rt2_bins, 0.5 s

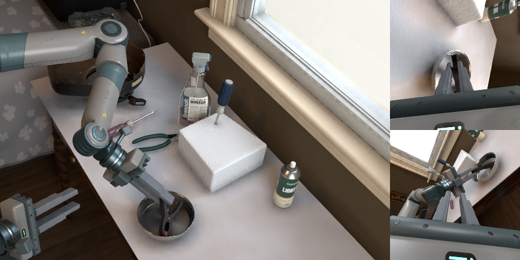R 490 18 182, 41 88 -24, 20 -35 -92, 25. L 673 183 50, 77 -1 -64, 63 -7 77, 15. Camera 874 -690 1160, -12 72 -69, 97 23 7

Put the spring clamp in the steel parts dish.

0 128 128 128 128 128 128 205 125 129 130 128 129 129 195
